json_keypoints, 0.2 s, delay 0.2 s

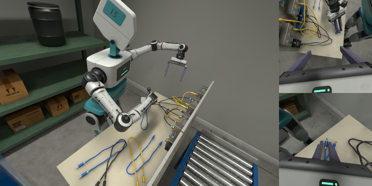R 333 97 18, -26 56 -78, 91 42 0, 24. L 483 282 251, -1 -41 -91, -100 2 0, 128. Base. Camera 502 -760 764, -22 78 -59, 92 36 14
{"right": {"points": [364.1, 29.6, 112.6, 313.1, 88.1, 18.5, 352.9, 106.3, 18.4]}, "left": {"points": [484.3, 330.7, 360.3, 409.5, 282.9, 250.8, 557.3, 280.6, 250.6]}, "base": [0.0, 0.0, 0.000]}

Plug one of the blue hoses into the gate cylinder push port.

{"right": {"points": [364.4, 29.5, 113.7, 324.0, 92.9, 19.6, 342.5, 101.3, 19.5]}, "left": {"points": [484.4, 330.7, 360.2, 409.4, 282.9, 250.8, 557.4, 280.6, 250.5]}, "base": [0.1, 0.0, 0.000]}
